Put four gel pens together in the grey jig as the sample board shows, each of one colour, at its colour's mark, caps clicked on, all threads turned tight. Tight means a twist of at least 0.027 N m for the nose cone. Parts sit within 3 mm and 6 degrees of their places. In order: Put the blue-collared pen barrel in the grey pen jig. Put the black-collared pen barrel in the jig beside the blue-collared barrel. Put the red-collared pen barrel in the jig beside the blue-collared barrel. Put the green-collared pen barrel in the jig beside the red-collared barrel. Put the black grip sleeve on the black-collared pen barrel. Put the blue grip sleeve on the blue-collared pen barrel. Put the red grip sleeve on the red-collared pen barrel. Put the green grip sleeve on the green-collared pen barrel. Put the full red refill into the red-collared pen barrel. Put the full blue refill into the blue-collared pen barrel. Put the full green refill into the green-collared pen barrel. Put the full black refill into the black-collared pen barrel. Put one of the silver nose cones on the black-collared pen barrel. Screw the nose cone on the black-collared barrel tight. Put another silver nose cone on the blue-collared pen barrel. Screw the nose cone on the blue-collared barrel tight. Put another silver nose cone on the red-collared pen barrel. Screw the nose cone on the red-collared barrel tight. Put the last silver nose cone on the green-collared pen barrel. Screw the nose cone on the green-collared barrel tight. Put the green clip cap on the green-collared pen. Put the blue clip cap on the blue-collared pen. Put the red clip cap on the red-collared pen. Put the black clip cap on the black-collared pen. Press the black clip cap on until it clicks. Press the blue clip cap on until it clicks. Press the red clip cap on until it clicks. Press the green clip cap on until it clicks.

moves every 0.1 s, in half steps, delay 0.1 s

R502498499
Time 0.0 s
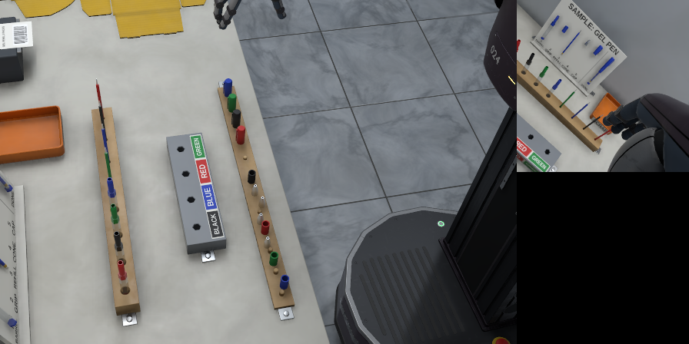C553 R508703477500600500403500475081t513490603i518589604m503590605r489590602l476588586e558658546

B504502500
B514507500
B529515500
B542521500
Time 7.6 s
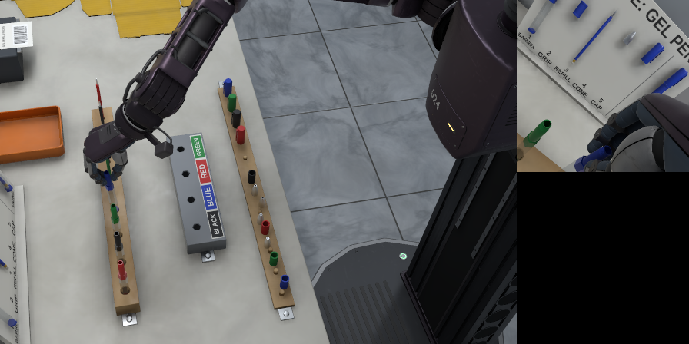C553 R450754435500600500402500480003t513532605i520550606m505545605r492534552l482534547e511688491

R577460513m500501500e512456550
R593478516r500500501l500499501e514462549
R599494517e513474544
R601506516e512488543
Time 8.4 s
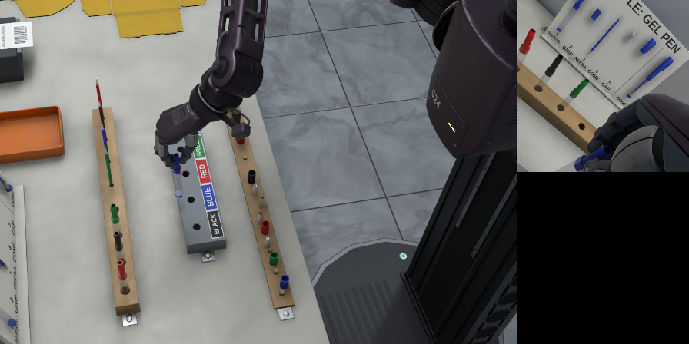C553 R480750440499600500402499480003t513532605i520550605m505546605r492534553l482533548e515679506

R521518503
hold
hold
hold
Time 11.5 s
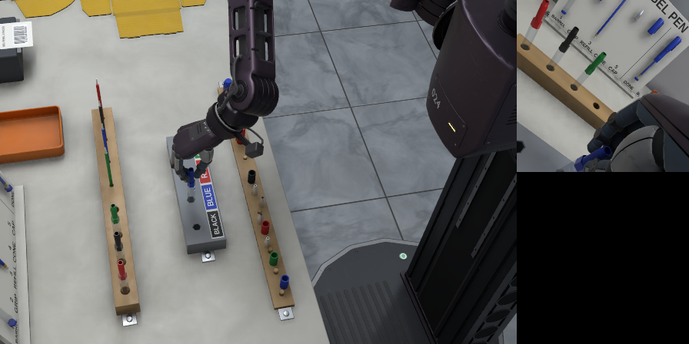C553 R485761442498600499401498485004t513532605i520550605m505546605r492534553l482533548e513686506

Rt500498500i500502500m500502500
Rt500496500i500505500m500505500
Rt500488500i500511500m500512500
Rt500490500i500508500r500500501l500500501
Ri500503500
Rr500500502l500500501
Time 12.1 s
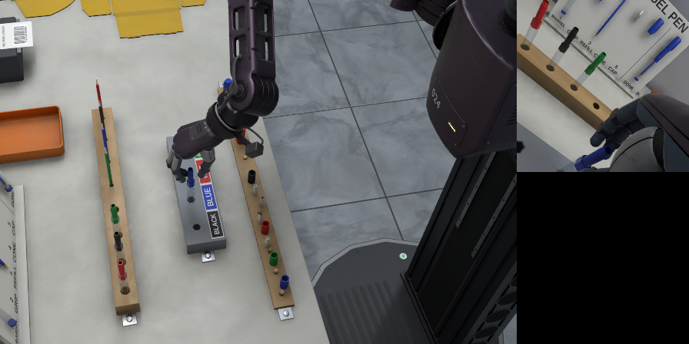C553 R485761442498600499401498485022t513523605i520559605m505556605r492534554l482533548e513686506

Rl501500501
hold
R502498499
hold
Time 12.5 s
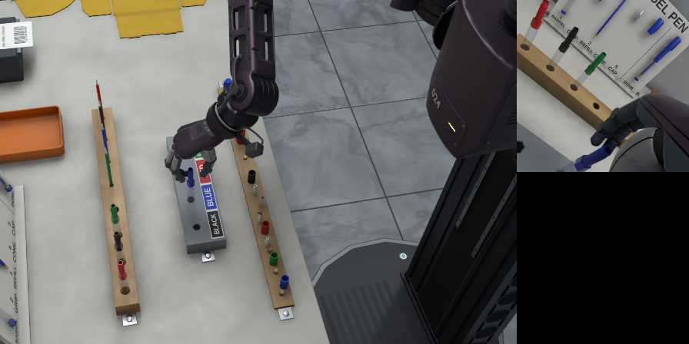C553 R485761442498600499401498485025t513520605i520559605m505558605r492534555l482533550e513686506

R502490499
R502478499
R498462494
R493448486
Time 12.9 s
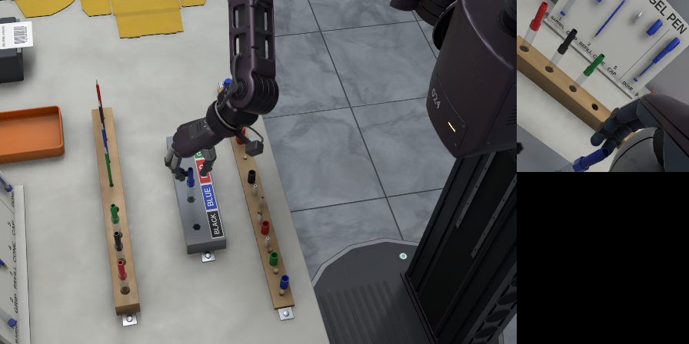C553 R485760442498600499401498485025t513520605i520558605m505558605r492534555l482533550e514685506

R475446466502498499500
R451456439502496499500e492474445
R434472417502496499500e486488420
R425484408500496500500e487500410
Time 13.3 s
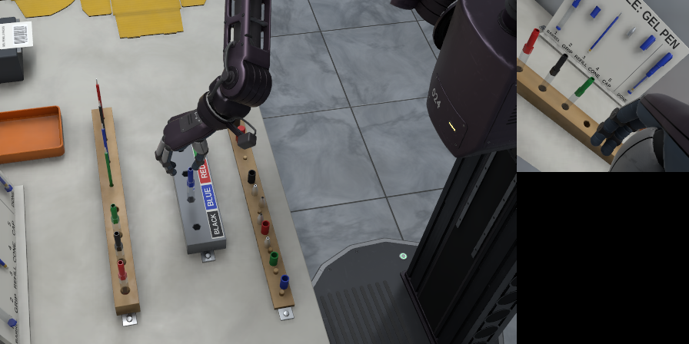C553 R480751436499600500401499484025t513520605i520558605m505558605r492534555l482533550e513680502

R426496410500496500500
R427504411500496500500
R436510420500496500500
R447514432
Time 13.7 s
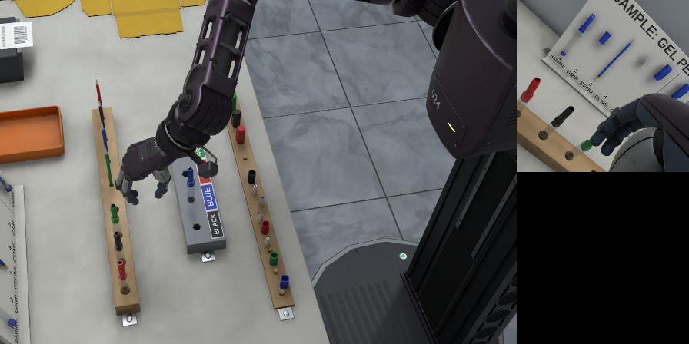C553 R465749419500600500402500481025t513520605i520558605m505558605r492534555l482533550e511682484

R461518449
R475520466501498502500
R486516483
hold
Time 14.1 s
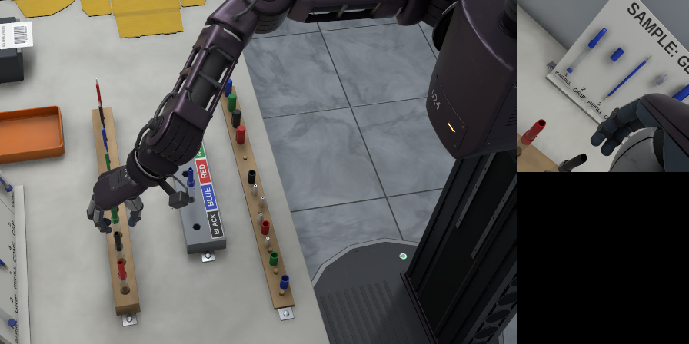C553 R456752409500600500402500480025t513520605i520558605m505558605r492534555l482533550e512689471

hold
hold
R502518499t500507500i500495500m500495500
R501536497
